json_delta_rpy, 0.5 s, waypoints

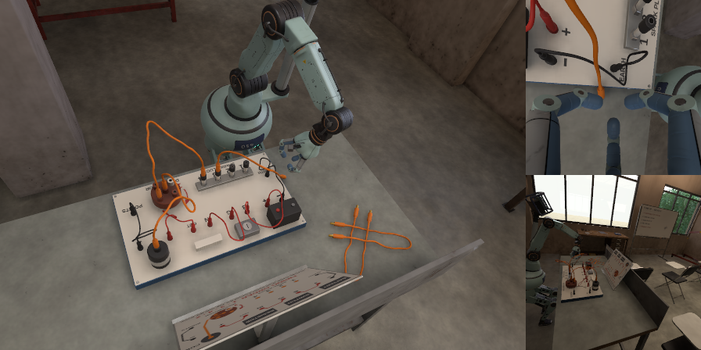R 366 -24 109, -25 -37 -89, -91 40 10, 32, tips 0 -24 133, 21 12 133, -21 12 132. Base. Camera 1004 -530 1047, -52 33 -79, 43 90 10

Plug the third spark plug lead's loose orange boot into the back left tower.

{"arm": {"position": {"x": 13.4, "y": 21.2, "z": -35.3}, "rotation": {"roll": -5.9, "pitch": 10.2, "yaw": 27.0}, "thumb": {"thumb_x": 0.0, "thumb_y": 0.0, "thumb_z": -0.9}, "index": {"index_x": 0.1, "index_y": 0.1, "index_z": -0.1}, "middle": {"middle_x": 0.1, "middle_y": 0.0, "middle_z": -0.1}}, "base": {"forward": -0.1, "left": -0.2, "turn_left": 0.0}}
